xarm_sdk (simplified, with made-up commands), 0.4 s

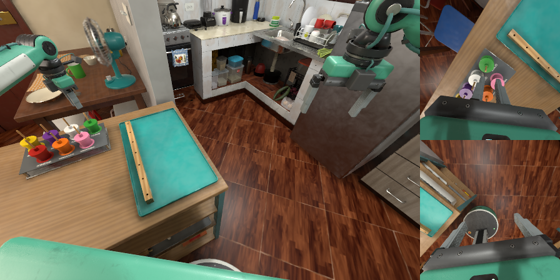R 522 -247 325, 0 0 -100, 0 -100 0, 110. L 628 620 193, -1 0 -100, -46 -89 0, 24. Base. Camera 135 11 578, 68 9 -72, 13 -99 0
right.set_servo_cartesian([521.9, -247.2, 324.7, 179.9, 0.1, 0.0])
right.set_gripper_position(850)
left.set_servo_cartesian([628.1, 620.4, 193.0, 179.8, 0.3, -27.5])
left.set_gripper_position(183)
base.move(0.0, 0.0, 0.0)

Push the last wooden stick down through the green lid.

right.set_servo_cartesian([521.4, -247.1, 324.9, 180.0, 0.2, 0.0])
left.set_servo_cartesian([565.8, 581.1, 214.0, 179.7, 0.4, -27.5])
base.move(0.1, -0.1, 0.0)
